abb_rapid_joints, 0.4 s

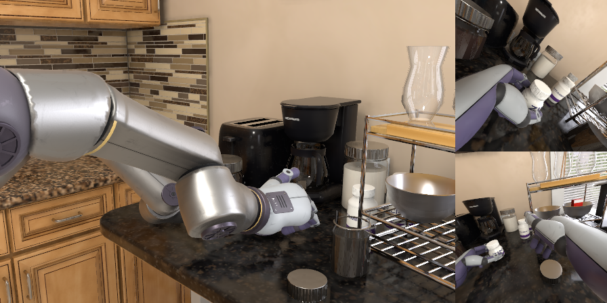R joints -22 28 96 34 -5 -2, 626 -14 125, 31 69 -65, 95 -19 24, 0, tips 71 105 88, 24 59 111, 6 60 117, -13 56 111. L joints -9 40 101 15 -37 49, 721 156 46, 69 -66 -31, -69 -72 0, 43, tips 17 -22 136, 25 -81 138, 5 -82 138, -11 -28 70. Camera 253 -624 413, 41 88 -23, 91 -42 0
T_ROB_R: MoveAbsJ [-22.2,28.0,96.1,34.3,-4.7,-2.4], vmax, fine, tool0;
T_ROB_R: g_MoveTo 0.0;
T_ROB_R: Set_thumb [70.9,105.1,87.5];
T_ROB_R: Set_index [23.9,59.2,111.1];
T_ROB_R: Set_middle [5.5,60.1,116.6];
T_ROB_R: Set_ring [-12.7,56.1,111.3];
T_ROB_L: MoveAbsJ [-9.2,40.4,100.6,14.7,-36.7,48.6], vmax, fine, tool0;
T_ROB_L: g_MoveTo 42.6;
T_ROB_L: Set_thumb [17.1,-22.2,136.3];
T_ROB_L: Set_index [25.2,-81.0,138.1];
T_ROB_L: Set_middle [5.5,-81.6,138.1];
T_ROB_L: Set_ring [-11.0,-27.6,69.6];

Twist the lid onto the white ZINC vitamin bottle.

T_ROB_R: MoveAbsJ [-19.2,28.8,89.6,25.3,9.4,-9.1], vmax, fine, tool0;
T_ROB_R: Set_thumb [71.1,105.0,87.5];
T_ROB_R: Set_index [23.9,59.2,110.8];
T_ROB_R: Set_middle [5.5,59.3,116.9];
T_ROB_R: Set_ring [-13.1,56.4,111.6];
T_ROB_L: MoveAbsJ [-8.1,48.3,77.8,45.4,-34.6,22.8], vmax, fine, tool0;
T_ROB_L: g_MoveTo 28.0;
T_ROB_L: Set_thumb [20.1,-51.1,128.9];
T_ROB_L: Set_index [26.2,-67.9,135.7];
T_ROB_L: Set_middle [3.5,-67.0,133.1];
T_ROB_L: Set_ring [-11.0,-27.6,69.7];
